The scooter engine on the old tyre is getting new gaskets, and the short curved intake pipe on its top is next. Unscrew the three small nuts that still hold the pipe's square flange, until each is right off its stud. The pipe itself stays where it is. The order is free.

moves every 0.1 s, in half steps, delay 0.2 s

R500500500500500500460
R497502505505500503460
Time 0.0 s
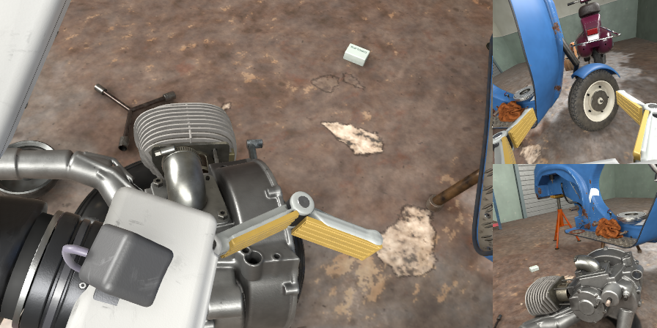C553 R525577273595527486485504401144

R495506514514500507460
R488514529532502515500
R482522545549506523460
R475528559563510532460
R472530566568516537460
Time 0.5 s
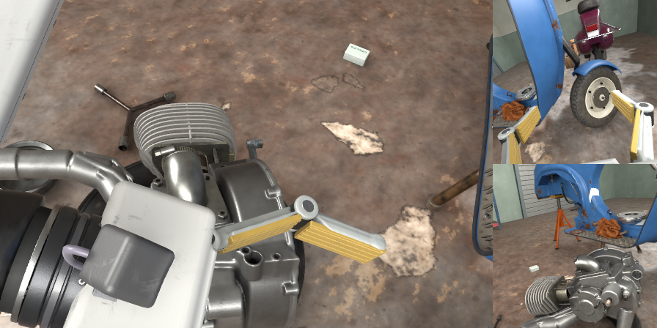C553 R524578276594533489484513402105

R470532567569522541460
R470532567568528544460
R470532567564532546471
R470532567562536547500
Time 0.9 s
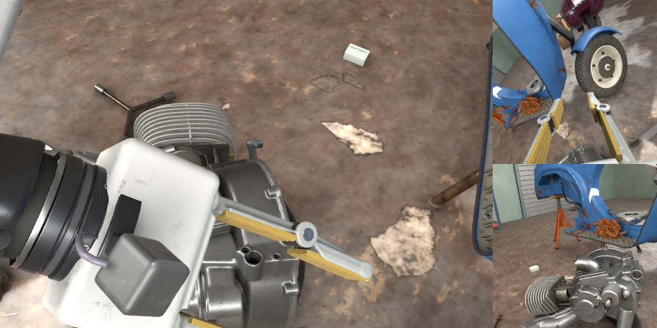C553 R519583286585553497470543415043

R470532567559540548500
R470530567555544549500
R470530567549544550500
R470530567545544551500
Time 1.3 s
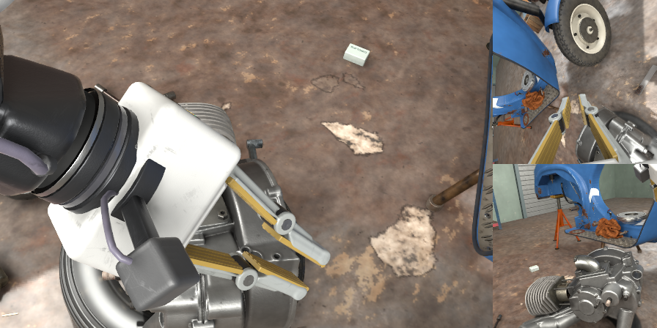C553 R515588297568573504442557442018

R470530565539544550500
R472528566534544549500
R472528566528542549500
R470530567524540548500
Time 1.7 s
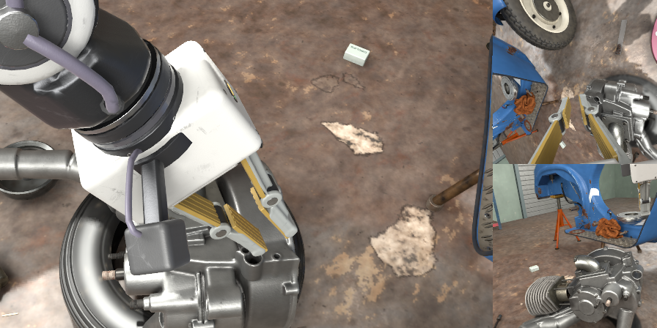C553 R510593308548587509416548474018

R470530565517538545500
R470530565511536545500
R470528565503532540500
R472528566499530537500
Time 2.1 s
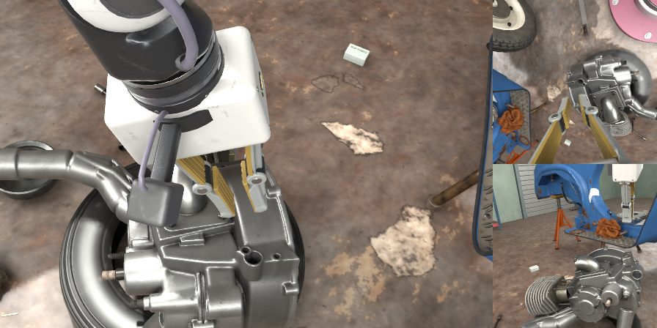C553 R505598318527596512404527500018

R472528564491526533500
R471528562486522528500
R471526558483518523500
R475522551481514515500
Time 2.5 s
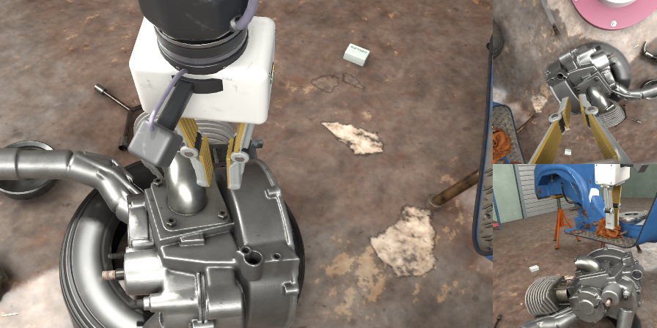C553 R500603329508599507402507516018

R481520543481510508500
R483520543478510503500
R481522550473510498500
R479522550472510496500
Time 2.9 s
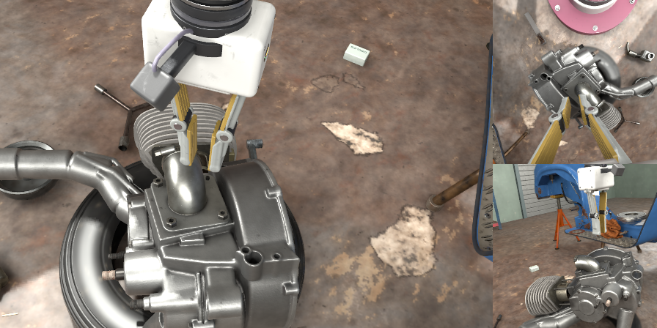C553 R496607337500600497403500523018

R482520545476508493500
R486514530482506492500
hold
R497502507
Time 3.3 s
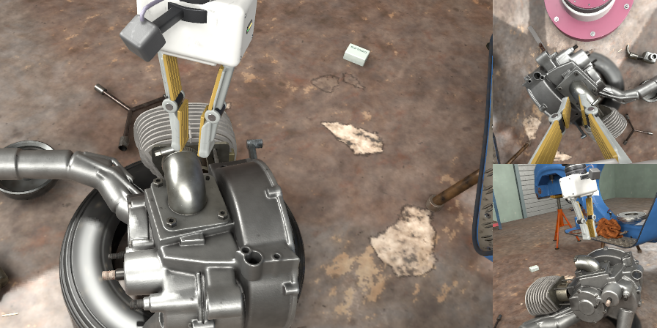C553 R494610344501599484404505528018

hold
hold
hold
R497504497501510498500
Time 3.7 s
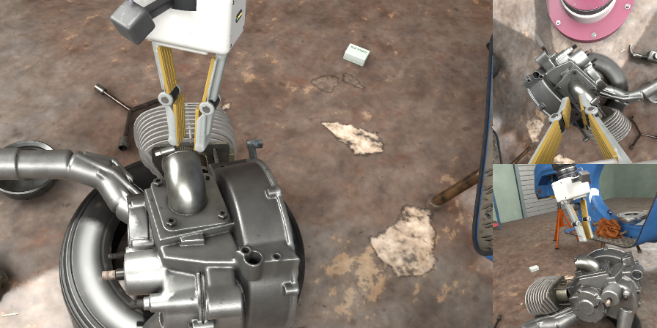C553 R493611346503598479405509529018

R496510491501526496500
R490522482502552489500
R486532475503574485500
R482538469504590481500
R482540469503598479500
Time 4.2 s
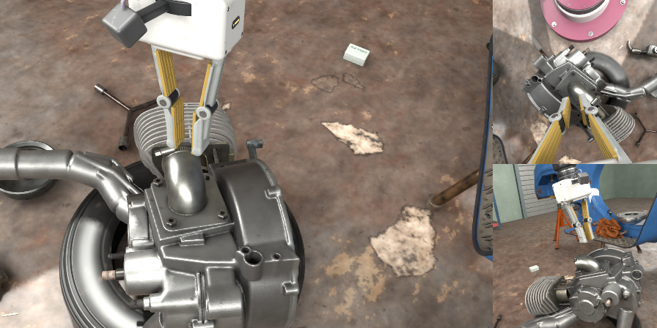C553 R492613345503598479411512544018

R484540469503600479500
R484540469503600479500
R487540470503600479500
R486542468503600479500
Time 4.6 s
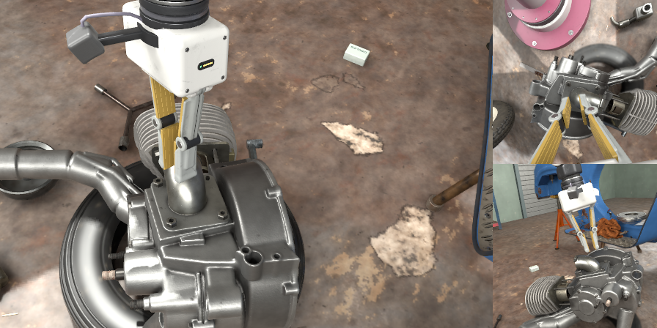C553 R489619340503598479448519583018

R490542474504594481500
R492540475502582483500
R496534482503560487500
R497526488502538491500
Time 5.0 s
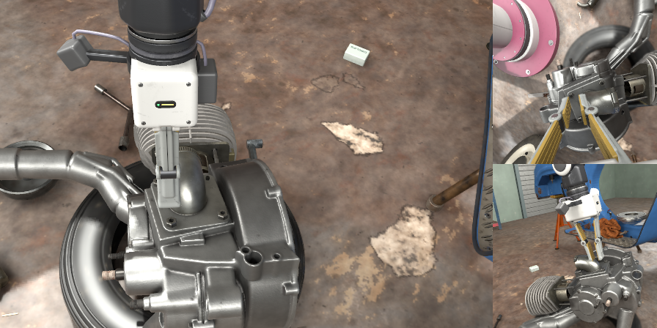C553 R487626335503598479501521598018

R499516494501520496500
R500508498
hold
hold
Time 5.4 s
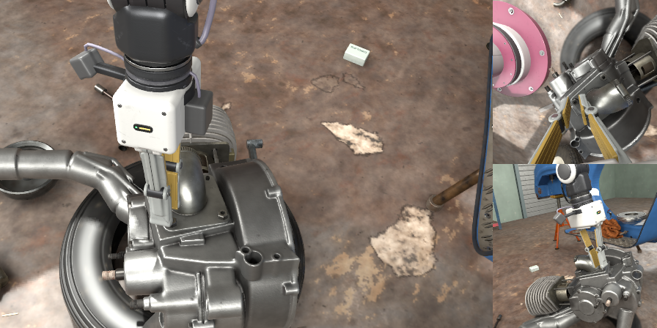C553 R487630333503598479524519595018

hold
R500504498
R499508496
R499514496
R501514496
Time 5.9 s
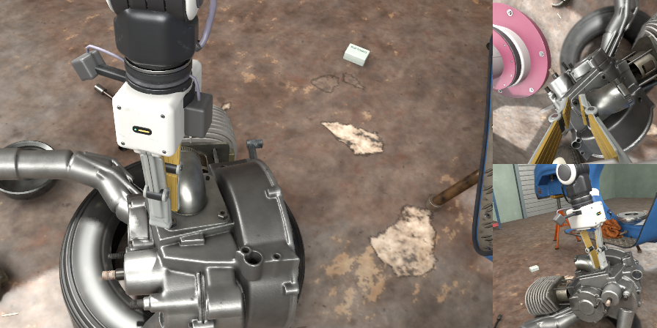C553 R486631333503598479525519595018

R501512498
R501510498500500500489
R500506500500498500500
R500504500500488502500
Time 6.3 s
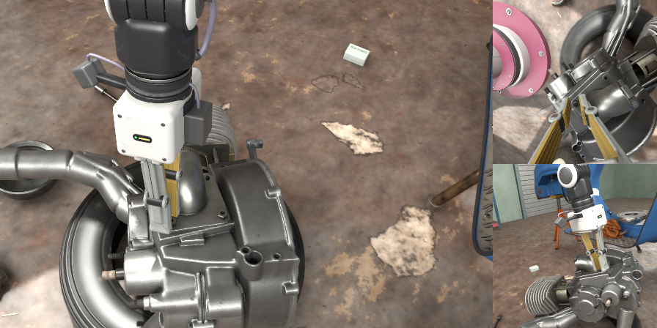C553 R487633332503598479525519595018

R500500500500460508500
R499500496497426515500
R501498494497402521500
R501498494497390523500
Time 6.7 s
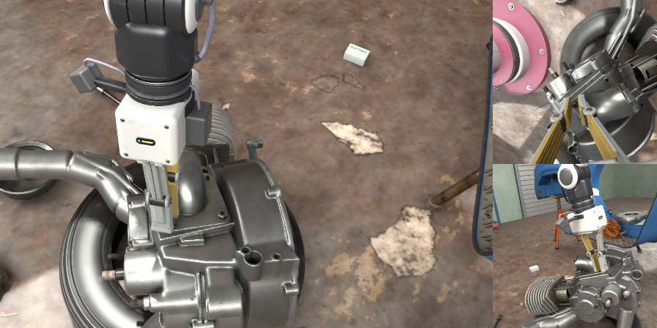C553 R487633332503598480507520598013

R503498493497388523500
R503498495495388524500
R503498495495388524500
R505498497495388524500
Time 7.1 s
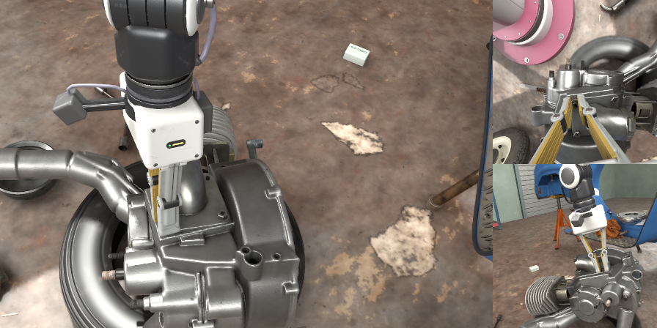C553 R487633331503598480447519583013

R505498497497390523500
R506498499497390523500
R506500499497392521500
R506500501497392521500
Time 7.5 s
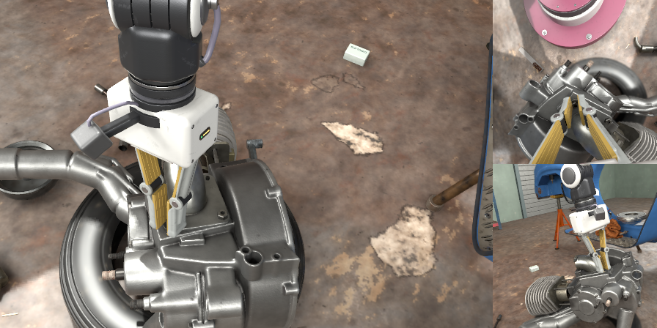C553 R488633330502598479407510536013

R504500501497392521500
R504500501497392523500
R505500503497390523500
R505500503497390523500
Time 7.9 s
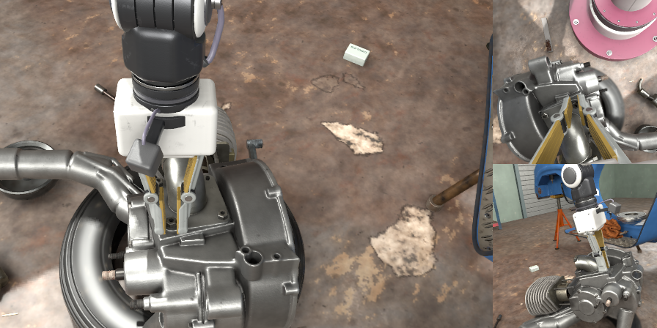C553 R489633330503598479401500484013

R503500503497392523500
R503500505497394523510
R501500504498422517505
R498500500500460508500
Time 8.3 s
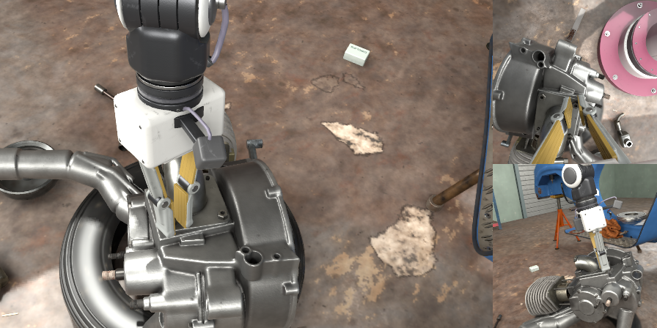C553 R490633331503598479435486426013

R496500499501514496500
R495500497501560487500
R497500497502590481500
R497500497503604479500
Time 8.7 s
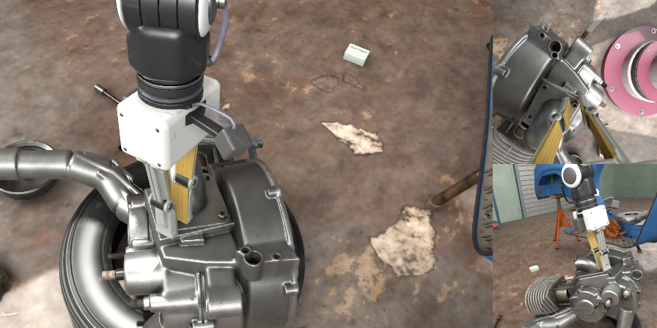C553 R489633331503598480440485421018

R495500497503608479500
R493500497503608477500
R494500499503608477500
R494500499503608477500
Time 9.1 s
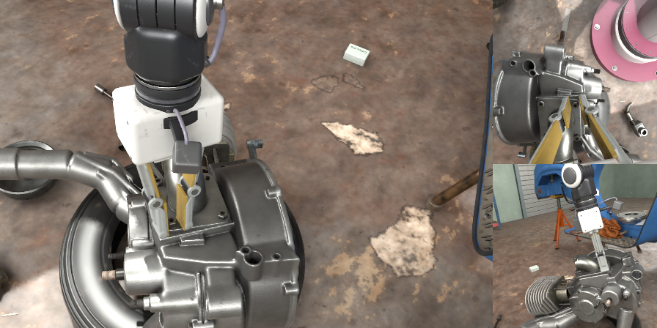C553 R489633330503598479408494461018

R494500501505610476500
R494500501505610476500
R494500501503612477500
R494500501503612477500
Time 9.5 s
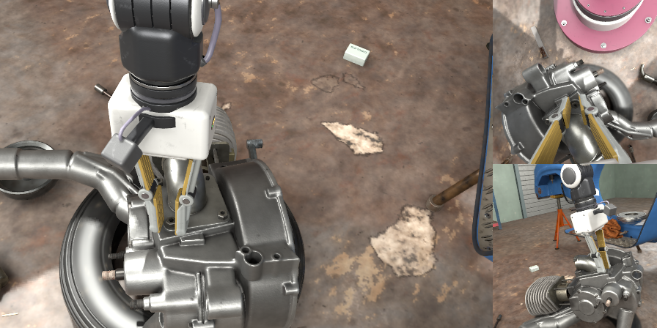C553 R488633330503598480404509528018

R497500503503612477500
R497500503505612476500
R497502505505612476500
R497502505505612476500
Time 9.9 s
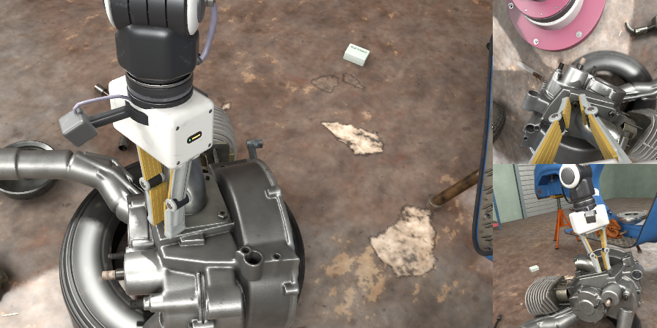C553 R487633331503598479441519578018

R497502505503612477500
R499500504503612477500
R499500504502588483500
R501500504502554489500
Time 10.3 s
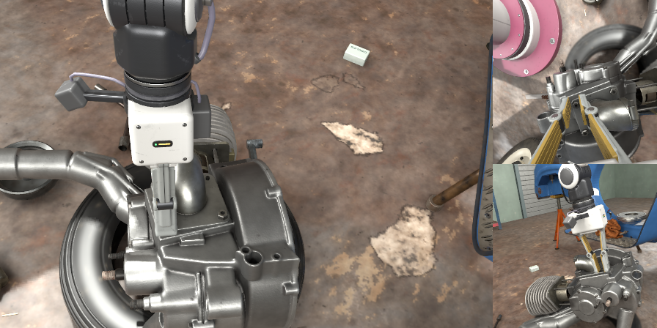C553 R487633332503598479493521598018

hold
hold
hold
hold
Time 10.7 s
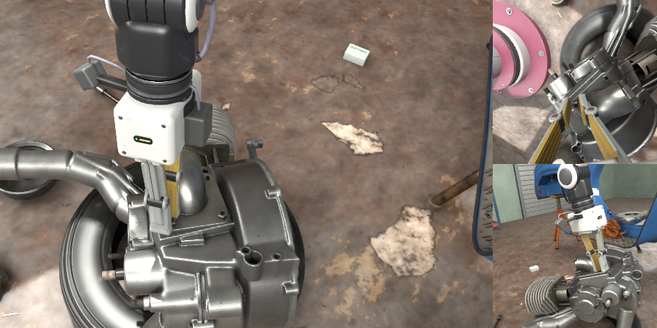C553 R487633332503598479525520595018

R500500500500496500489
R500500500500488502500
R500500500500460508500
R500500498499428515500
R501498496497402521500
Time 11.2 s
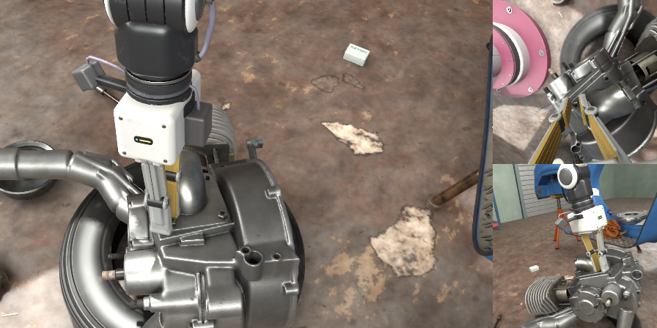C553 R487633332503598479518520596018

R501498494497392523500
R503498493495388524500
R503498495497388523500
R503498495497388523500
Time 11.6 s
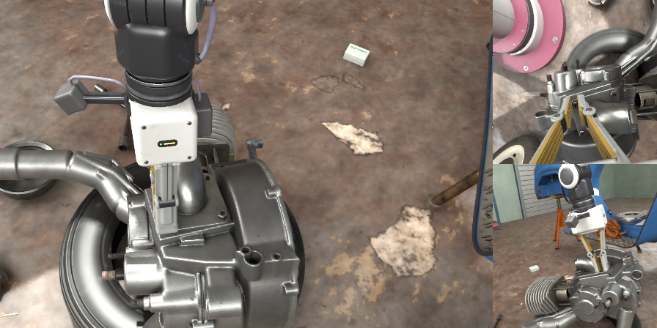C553 R487633331503598480462520590013

R505498497497388523500
R505498497497390523500
R506498499497390523500
R506500499497392523500
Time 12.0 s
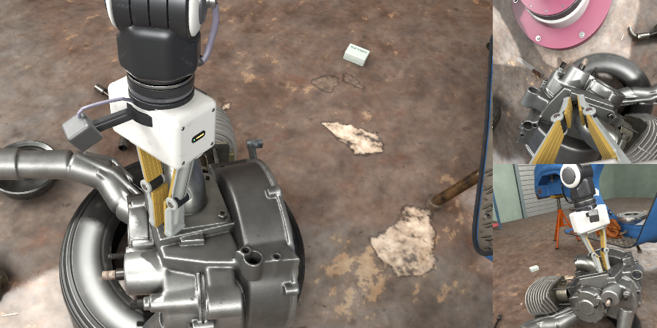C553 R487633330503598479414513550013

R506500501497390521500
R504500501497392521500
R505500503497392523500
R505500503497392523500
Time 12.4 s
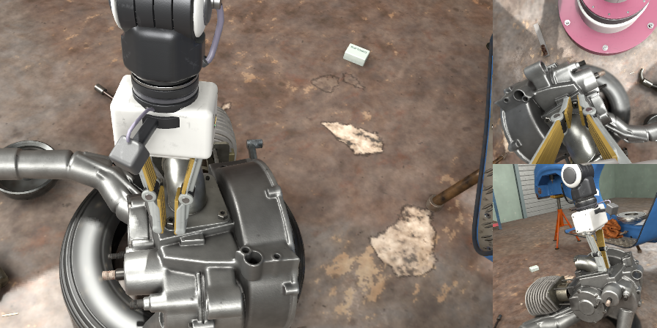C553 R488632330503598479400503499013

R505500503497392523500
R503500503497390523500
R503500505497394523510
R501500504498422517505
